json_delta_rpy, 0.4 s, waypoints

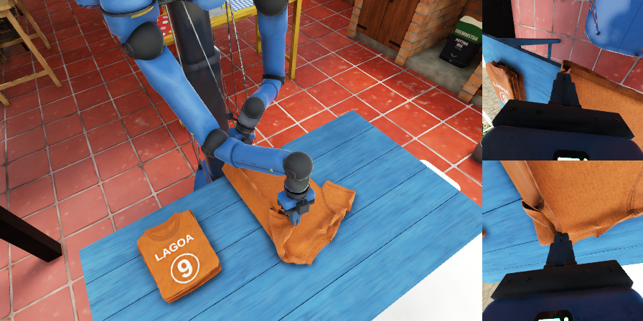R 594 -44 890, 17 -7 -98, 13 99 -5, 3. L 244 -77 852, 3 -53 -85, 2 85 -53, 2. Base. Camera 863 -331 1676, -56 27 -79, 51 86 -7

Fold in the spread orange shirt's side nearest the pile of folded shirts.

{"right": {"position": {"x": -1.5, "y": 28.7, "z": -25.3}, "rotation": {"roll": -1.6, "pitch": 0.9, "yaw": -5.2}, "grip": 0.00}, "left": {"position": {"x": -0.3, "y": 13.1, "z": -13.4}, "rotation": {"roll": -1.2, "pitch": 0.5, "yaw": 0.0}, "grip": 0.00}, "base": {"forward": 0.2, "left": 0.0, "turn_left": 0.0}}
